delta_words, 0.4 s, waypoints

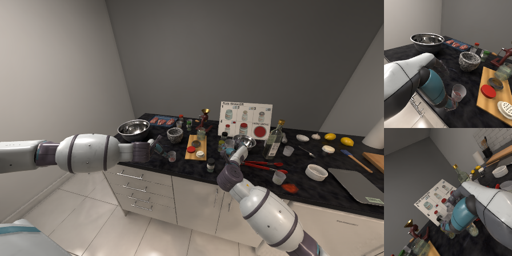R 218 460 585, -19 24 95, 96 -14 23, 46, tips 21 24 153, 30 90 155, 6 91 155. L -181 536 614, 48 79 39, 63 1 -77, 84, tips 21 -6 153, 30 -110 155, 5 -111 155. Base. Camera 1556, 0 51 86, 100 0 0

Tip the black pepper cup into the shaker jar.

R right 12 down 97 near 41 tipaway 1 cw 2 tipleft 7 close 4t500503500i500499500m500499500 L right 0 tipaway 0 open 1t500500500i500500500m500501500
